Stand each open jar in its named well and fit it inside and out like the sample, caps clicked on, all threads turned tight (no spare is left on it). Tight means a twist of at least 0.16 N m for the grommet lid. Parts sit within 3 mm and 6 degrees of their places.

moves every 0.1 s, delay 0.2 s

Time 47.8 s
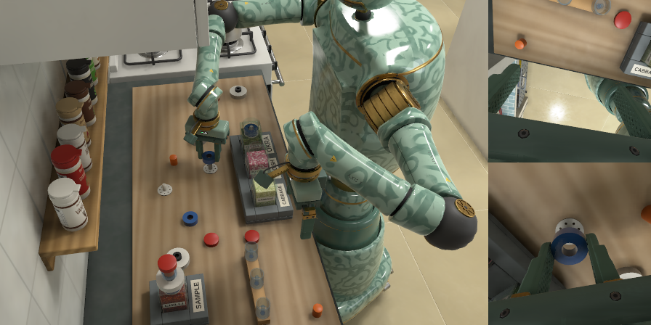C545 R474744494500600500402500522038e482673565 L529700410500600500481500598110e591669382

hold
R500506502
R501512503
R501513502
R500511501
R500511500
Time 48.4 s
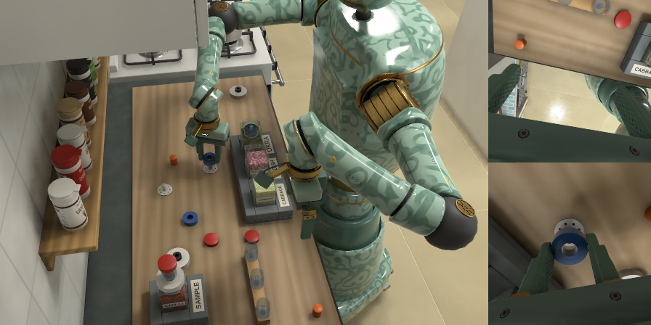C545 R474747495500600500402500522038e482674565 L529700410500600500481500598110e591669382

R500511500
R500509500
R501507500
R501504500
hold
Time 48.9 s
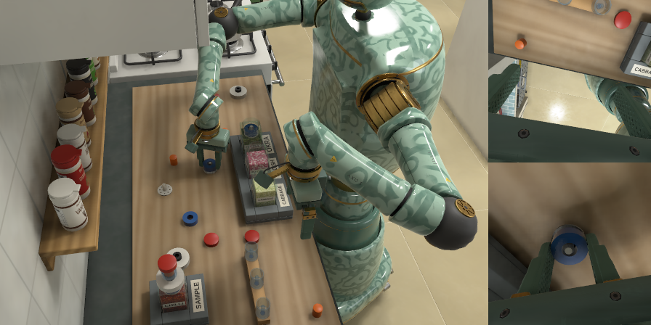C545 R474753495500600500402500522038e483678565 L529700410500600500481500598110e591669382

hold
R500500500500500500510
R500500500500500500508
hold
hold
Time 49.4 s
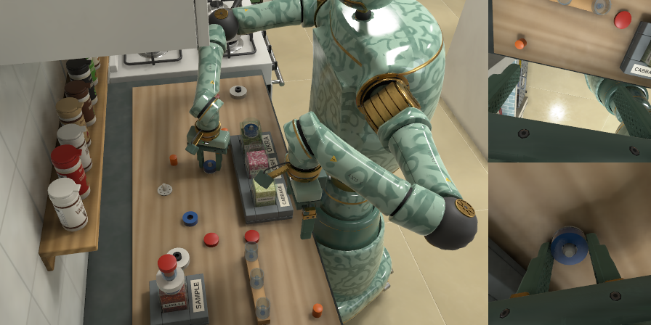C545 R474754495500600500402500522049e483678564 L529700410500600500481500598110e591669382

R501496500
R500490500
R500489500
R500494500
hold
